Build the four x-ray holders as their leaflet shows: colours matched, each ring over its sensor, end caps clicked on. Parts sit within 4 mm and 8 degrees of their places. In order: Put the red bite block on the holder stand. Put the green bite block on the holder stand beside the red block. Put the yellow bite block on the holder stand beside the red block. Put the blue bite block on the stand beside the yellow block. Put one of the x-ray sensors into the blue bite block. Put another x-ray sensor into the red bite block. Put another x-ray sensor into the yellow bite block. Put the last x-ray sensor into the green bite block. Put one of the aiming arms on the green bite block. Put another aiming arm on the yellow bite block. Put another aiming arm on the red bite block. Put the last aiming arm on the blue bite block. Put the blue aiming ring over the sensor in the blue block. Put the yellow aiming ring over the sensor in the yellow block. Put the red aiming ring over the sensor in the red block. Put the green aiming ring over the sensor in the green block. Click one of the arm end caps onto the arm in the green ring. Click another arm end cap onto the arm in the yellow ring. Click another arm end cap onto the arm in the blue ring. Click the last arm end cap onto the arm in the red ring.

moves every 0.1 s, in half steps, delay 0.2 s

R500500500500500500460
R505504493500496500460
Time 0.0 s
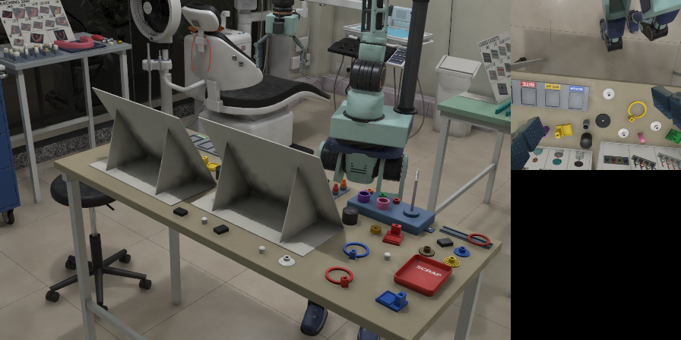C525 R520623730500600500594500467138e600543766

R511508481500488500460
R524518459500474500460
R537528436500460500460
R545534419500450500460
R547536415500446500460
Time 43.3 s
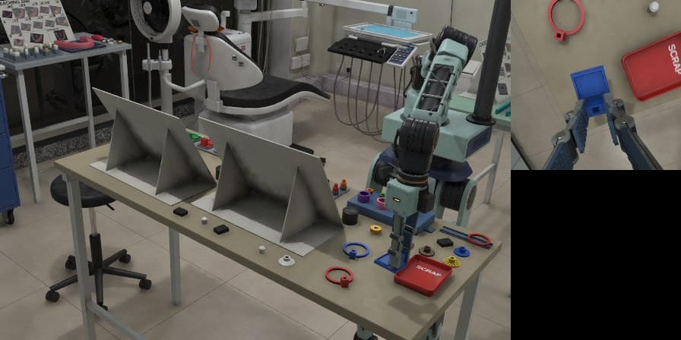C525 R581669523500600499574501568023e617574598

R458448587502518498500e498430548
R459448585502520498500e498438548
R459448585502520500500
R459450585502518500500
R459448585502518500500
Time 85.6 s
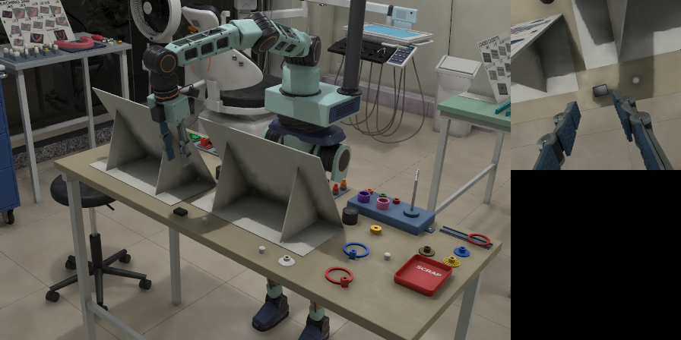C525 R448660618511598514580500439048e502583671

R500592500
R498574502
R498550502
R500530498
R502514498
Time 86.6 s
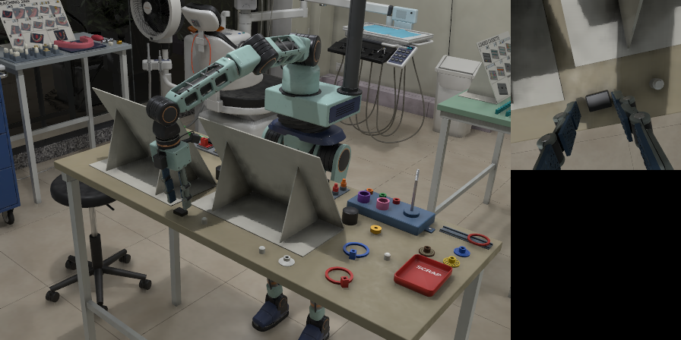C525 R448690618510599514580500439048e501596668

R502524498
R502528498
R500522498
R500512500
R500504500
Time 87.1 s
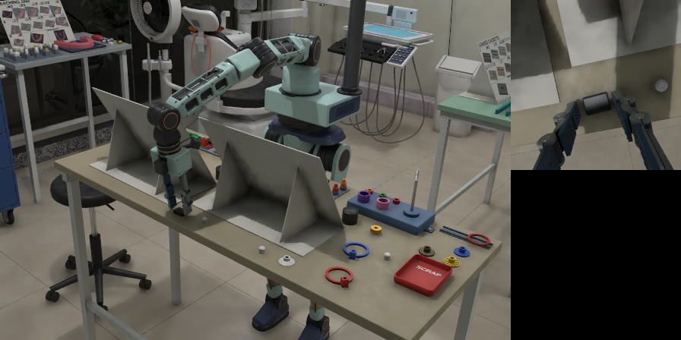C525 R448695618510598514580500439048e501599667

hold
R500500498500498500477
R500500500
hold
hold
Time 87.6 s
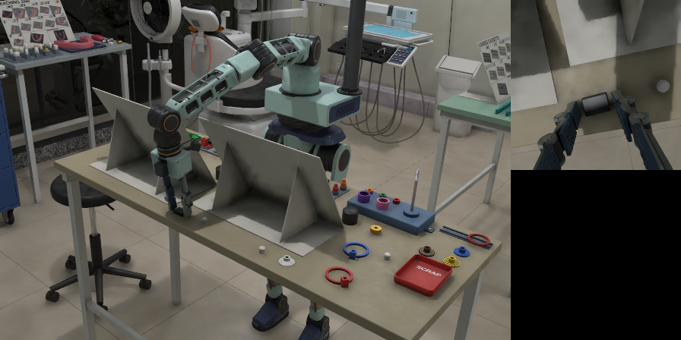C525 R448696618510599514580500440043e500600667

hold
hold
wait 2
R500484500
R500464500
R500436500
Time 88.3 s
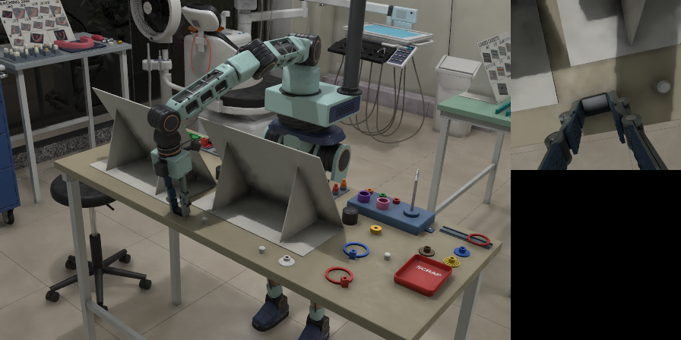C525 R448696618510598514580500440035e500600667

R500414500
R500396500e509452507
R502390500e507454509
R502392500e500458514
R500392500e494464515
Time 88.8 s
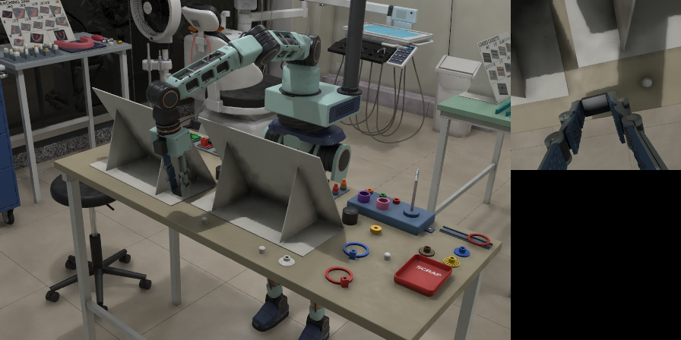C525 R448676618510599513580500440035e503589668

R500390502e488470517
R499392504500502498500e484476518
R501394508
R505400521
R510408546
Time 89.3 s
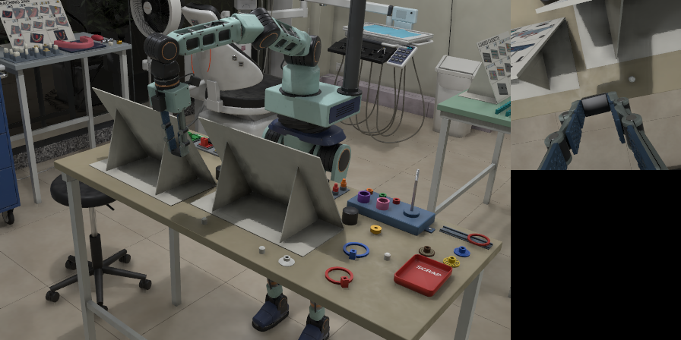C525 R448646618510599513580500440035e502578673

R517424571
R523448590502502500500
R525472600
R527492606e567422545
R524506608502502500500e559434546
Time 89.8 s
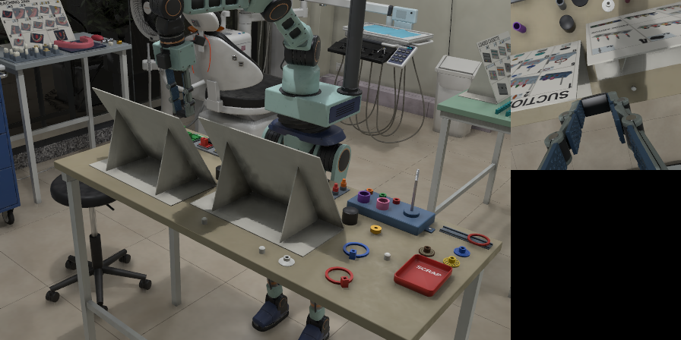C525 R452624633510599513579499439035e511558680

R523522604e544446546
R523536602e535454545
R522548596e527464540
R521556589502502500500e518474533
R521562587e512478530
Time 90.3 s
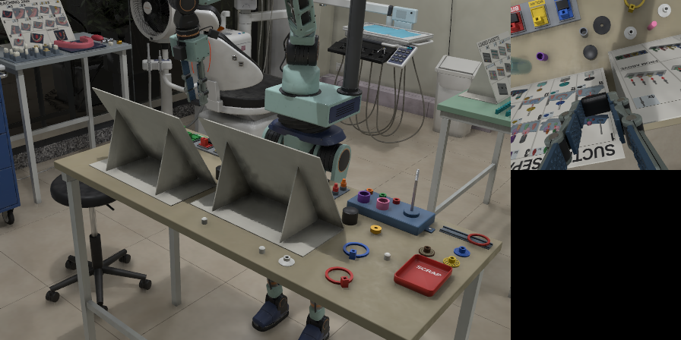C525 R458627661510599513578500438035e526539694

R521562587e509482527
R521560589e503484525
R521562589500502500500e497488522
R521560585
R521560585
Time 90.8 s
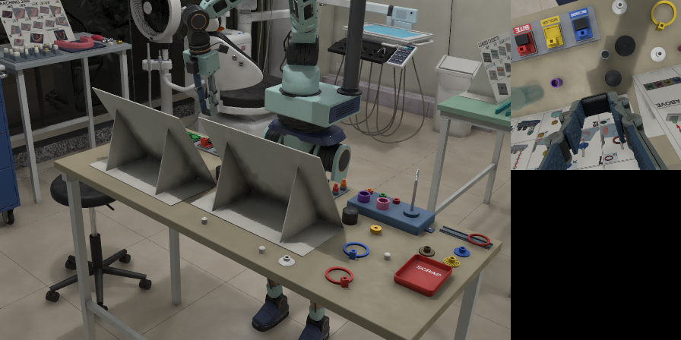C525 R464644686511599513578500437035e529533702

R521562587
R521562587502502500500
R521562587
R519560585e462510497
R519566583e451516492
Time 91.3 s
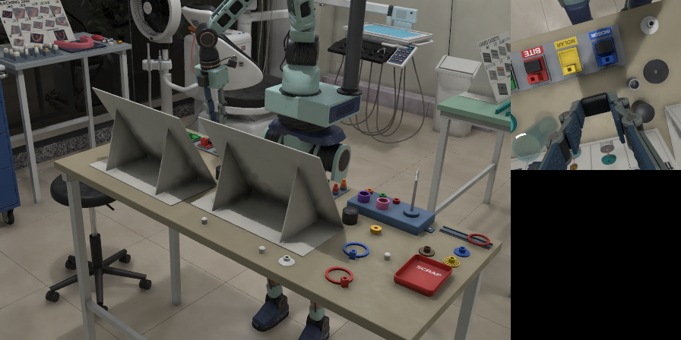C525 R470661710511599513577500436035e525531707

R519570575500502500500e438522494
R513568556
R509562538
R505548521
R501528506
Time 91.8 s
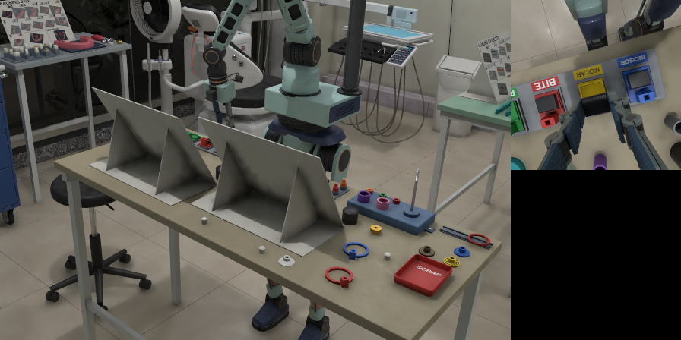C525 R474680731511599513576500435035e510536706

R500512500
hold
hold
hold
R500510500
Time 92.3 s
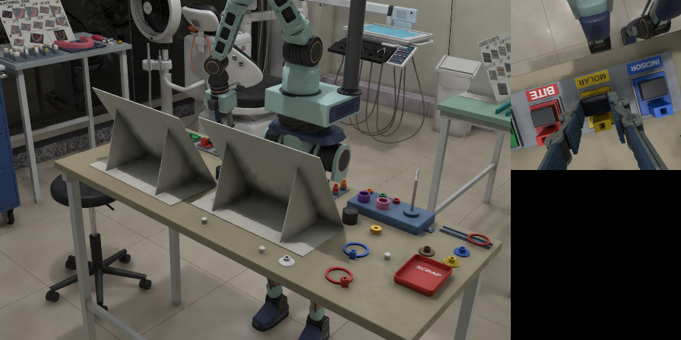C525 R475687733511599513576500435035e502540705

R500518498
R498518498
R500512500
R500508500
hold
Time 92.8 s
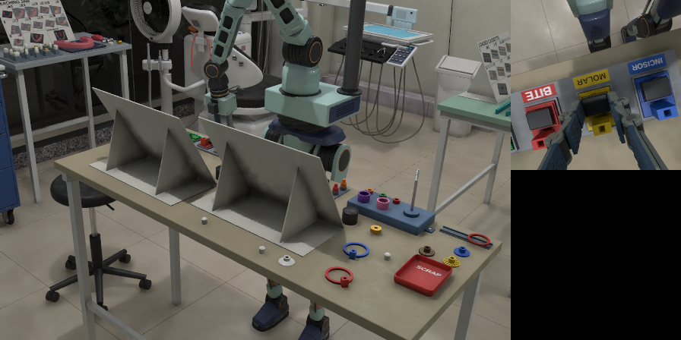C525 R475691733511598513576500435035e499542705

R500504500
hold
R500500500
hold
R500500500500500500515
R500500500500500500512
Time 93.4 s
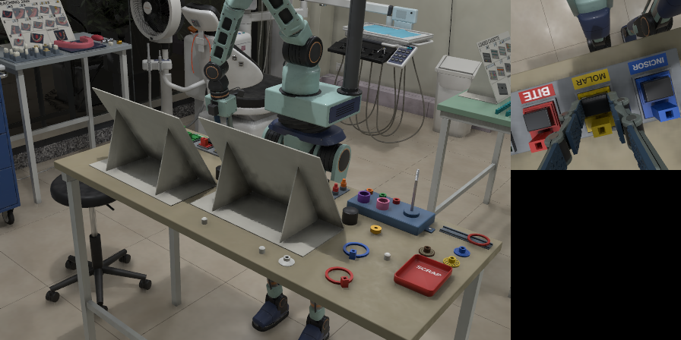C525 R475692733511599513576500435035e498543705

hold
hold
hold
hold
R500484500
R500468498
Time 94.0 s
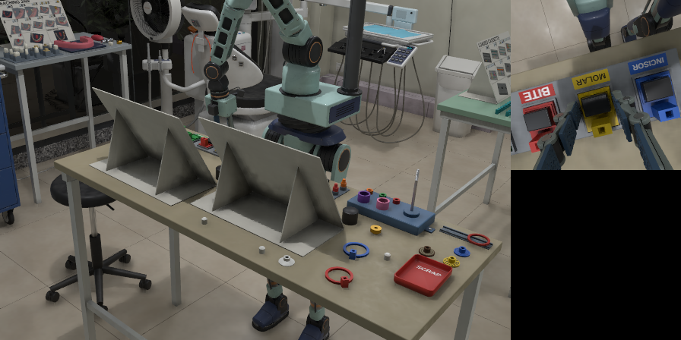C525 R475692733511599513576500435047e498543705

R506456489500494500500
R509452479500488500504
R508464469500486502500e555478497
R507482459498482502500e541488491
R514494435498474500497
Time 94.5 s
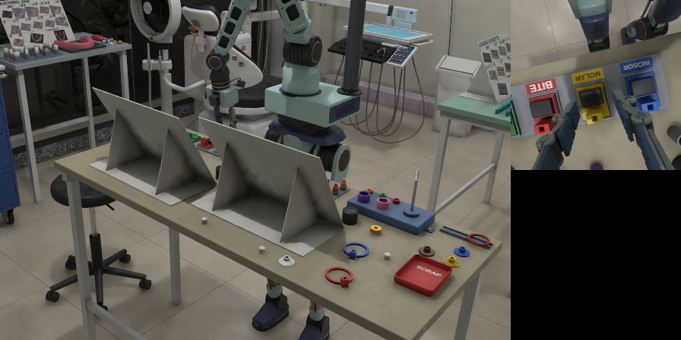C525 R476682730510599513580500440051e508537706

R527496413496464501500
R543498405496462501500
R553498406496464501500
R560498407496464501500
R568498414494466501500
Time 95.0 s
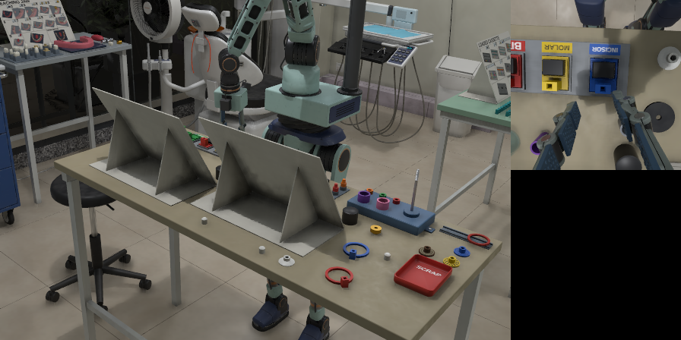C525 R484680709505599513594500465048e521534703

R577496421494468499500e556492503
R584496428494468499500e558494505
R591498435494468499500
R592498445494470499500
R597498452494468497500
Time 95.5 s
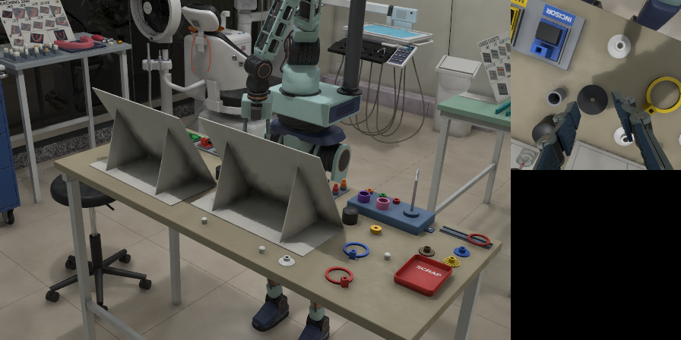C525 R504679687500600509600501497048e538532703

R600498459494466497500
R603496467494466497500
R604496475496464498500
R593498484496466498500
R576498490496470498500e526496517
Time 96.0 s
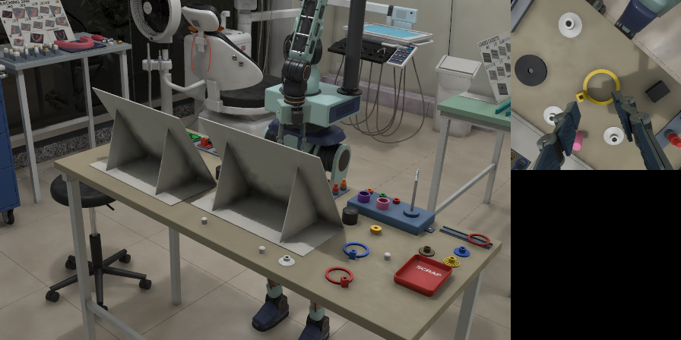C525 R532678676498600505596500528048e551530707

R561498500497474496500e518496518
R547498510497478496500
R546506518496476498500
R550516521496472498500
R537538511498480498500
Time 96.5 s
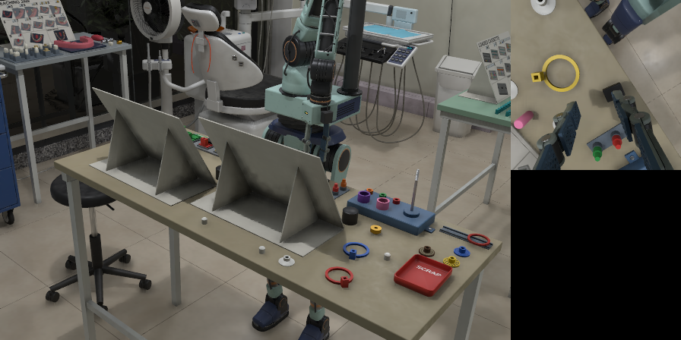C525 R550678676499600501585500552048e558529712

R518554498500490498500
R505550495500496498500
R500530498
R500514502
hold
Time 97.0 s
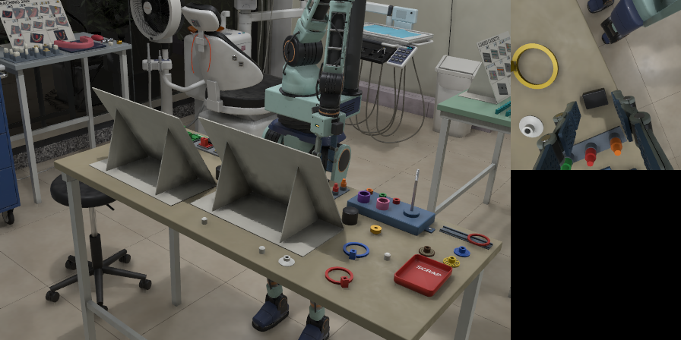C525 R557689677500600500578500563048e560535703

hold
hold
R500512498
R501524496500502500500
R499526496
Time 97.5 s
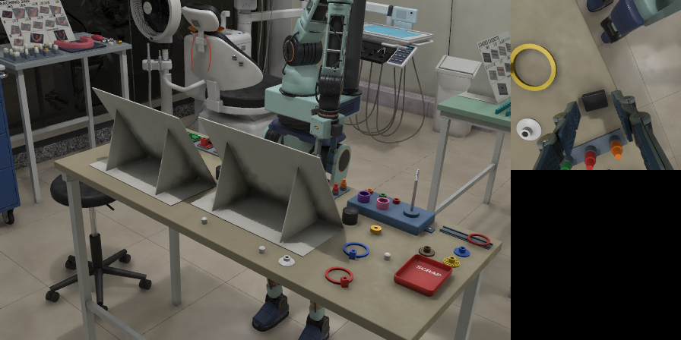C525 R557690677500600500578500563048e559536701

R500520498
R500512500
R500504500
hold
R500500502500500500477
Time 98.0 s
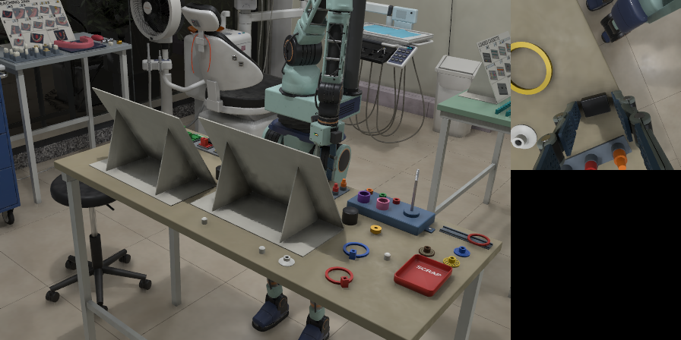C525 R557696677500600500578500562048e558540695

R500500500
hold
hold
hold
hold
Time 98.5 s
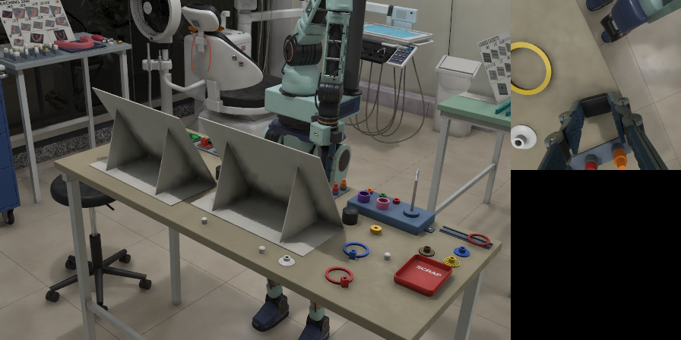C525 R557696677500600500578500562035e558540695

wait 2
R500486500
R500468500
R498442502
R496426501500502500500
R486432498500506500500
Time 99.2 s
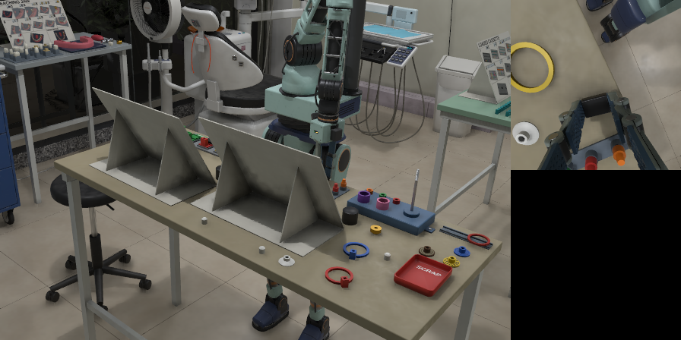C525 R557692677500600500578500562035e558537699

R472450494502512500500
R464474481502514500500e496492516
R461494473500516502500e502504488
R456502478500516502500e492506481
R443504489500518500500
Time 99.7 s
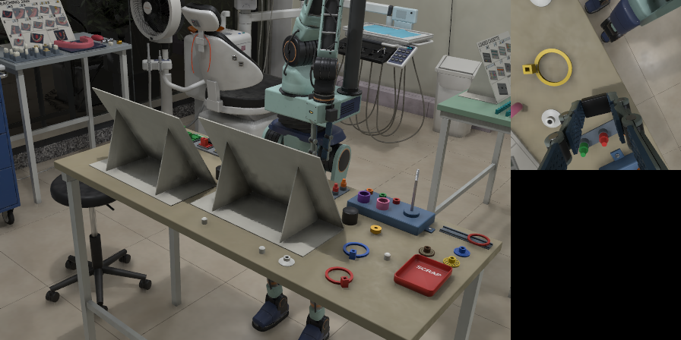C525 R552677675501600500583499556035e557529714

R422504498500522500500
R405504504500524502500
R400506511500524502500
R397506519500524502500
R398506527500522502500
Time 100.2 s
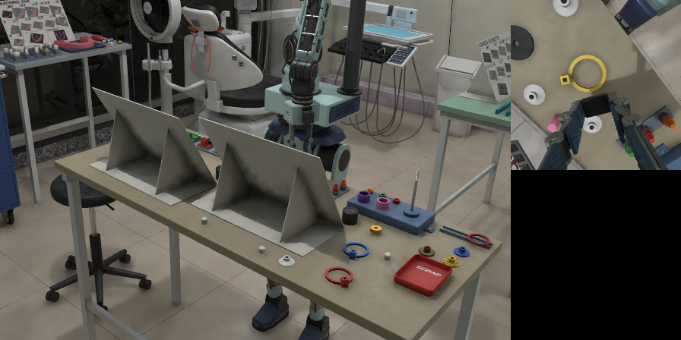C525 R533678672501600500592499540035e550530708

R401504534500520502500
R406504542500520502500e452504496
R409504549500518500500e452504498
R412504555500518500500
R415504562502518502500
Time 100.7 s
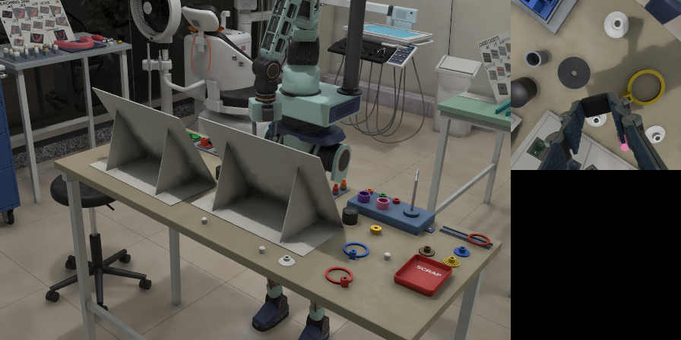C525 R506679680500600499598500520035e535531706

R421504568502518502500
R426504573502518502500
R433504580500520500500
R439504585500520500500
R446504588502520500500
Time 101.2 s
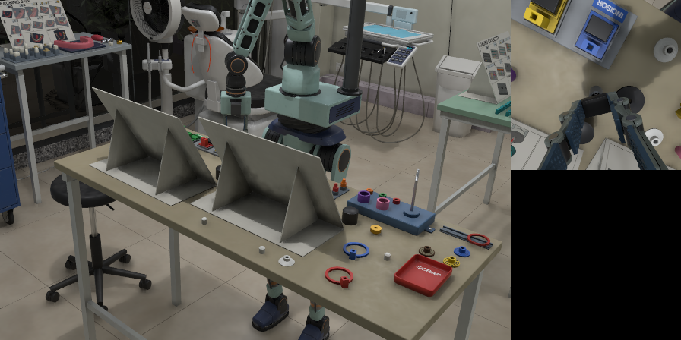C525 R483680697500600499600500503035e519531709

R452506591502522502500e459506521
R459506596502526502500e458506525
R467506601502528500500e457506535
R475506600502530500500e459506537
R479506598502532500500e461508537
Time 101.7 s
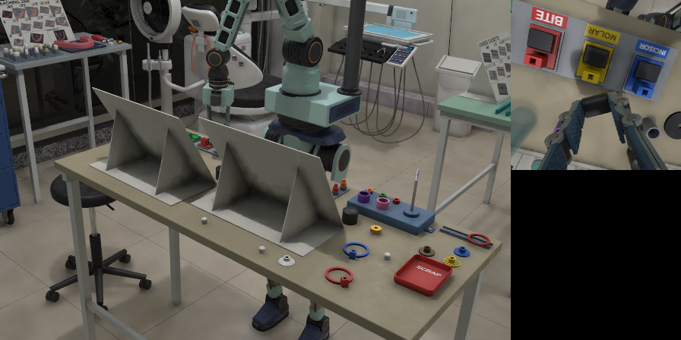C525 R468682722500600499598500481035e505532717

R477506586502532500500e464510532
R468508577502532500500e461516521
R447508568500530500500e454526510
R428508561500528500500e449534505
R429510553502524500500
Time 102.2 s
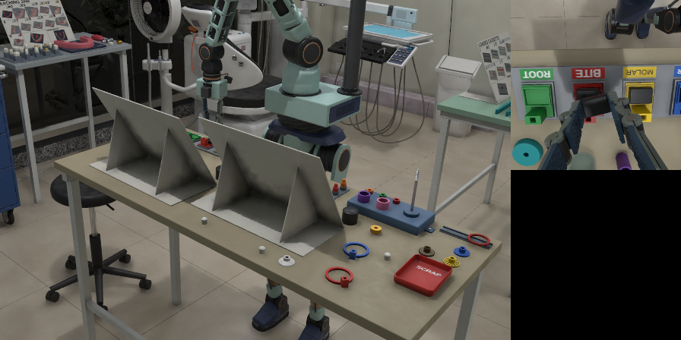C525 R461684747500600499588500453035e494535727

R442510543502520502500
R464512526502514502500
R480512514
R491508505500502502500
hold
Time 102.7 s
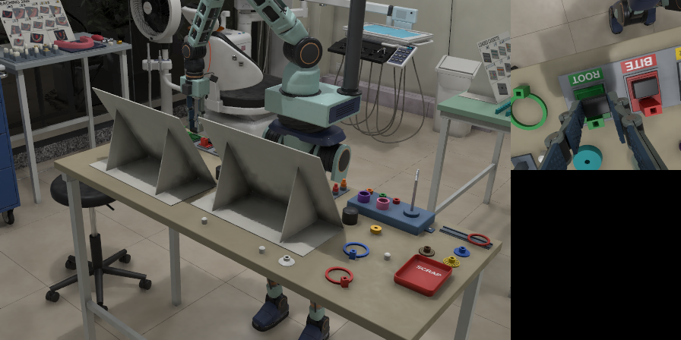C525 R445686760500600500577499436035e482544729

hold
hold
R500510502
R499518504
R500518502
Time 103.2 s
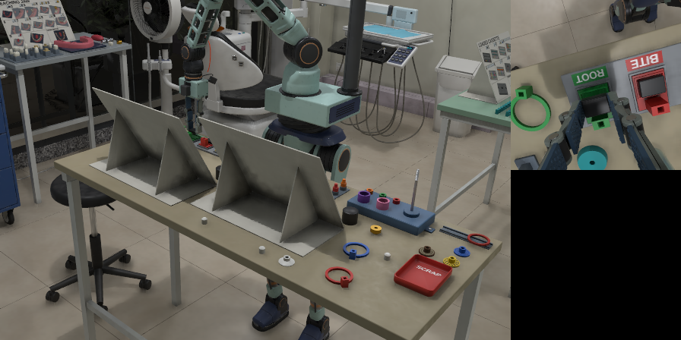C525 R443687761500600499576500435035e481544730

R500512500
R500508500
R500506500
hold
hold
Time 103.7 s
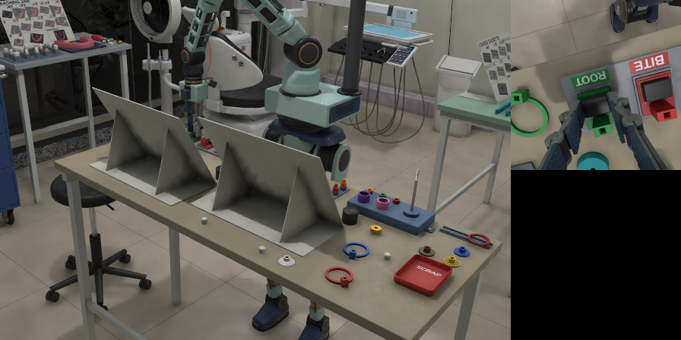C525 R443691761500600499576500435035e478547731

hold
R500500500500500498515
R500500500500500498512
hold
hold
hold
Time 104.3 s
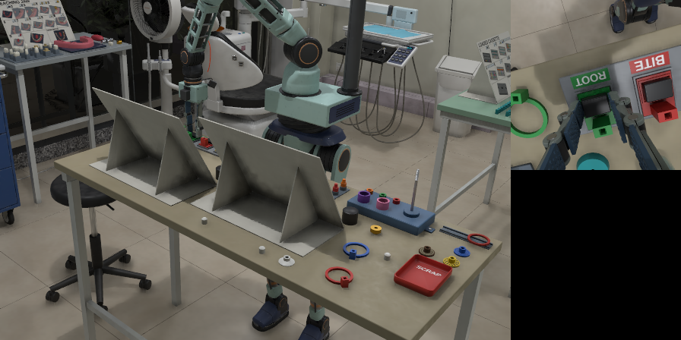C525 R443692761500600500576499435043e478547731

hold
R500486500
R496468501
R481444504
R463428503500500500480
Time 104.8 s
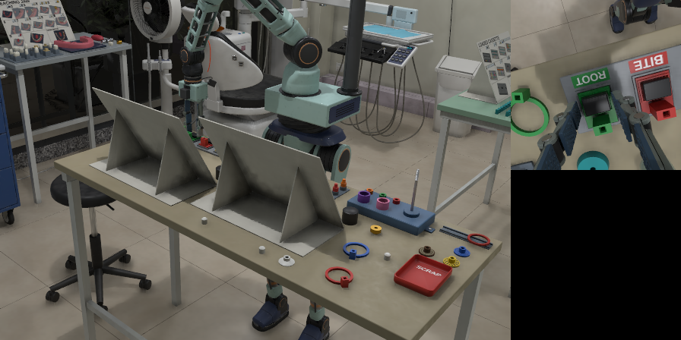C525 R443689761500600500576499435047e478546730

R441430506e515492480
R420440512
R405456514
R399466515
R397472515
